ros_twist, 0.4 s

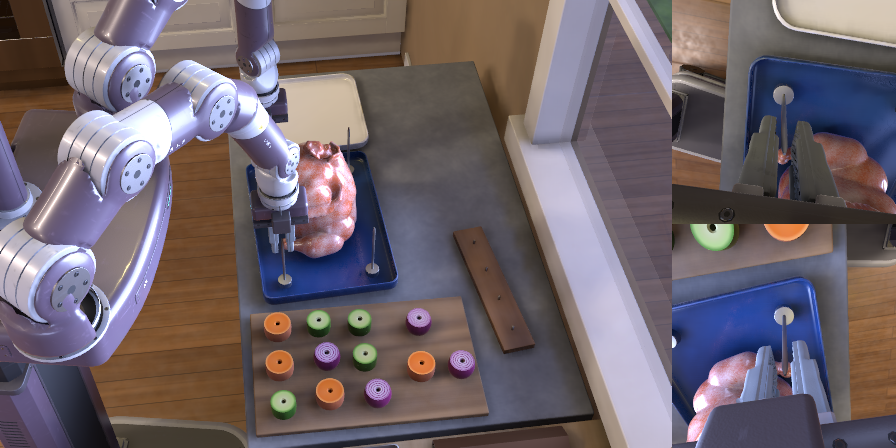R 300 196 933, 0 0 -100, -98 -19 0, 16. L 239 459 924, 1 0 -100, 98 18 1, 16. Base. Camera 465 -837 2195, -4 65 -76, 100 7 0

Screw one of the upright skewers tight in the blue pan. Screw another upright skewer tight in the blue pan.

right_twist: {linear: {x: 0.002, y: 0.002, z: -0.002}, angular: {x: -0.01, y: -0.01, z: 2.01}}
right_gripper: {position: 0.016}
left_twist: {linear: {x: 0.001, y: -0.002, z: 0.000}, angular: {x: 0.01, y: -0.01, z: 2.01}}
left_gripper: {position: 0.016}
cmd_vel: {linear: {x: 0.000, y: 0.000}, angular: {z: 0.000}}
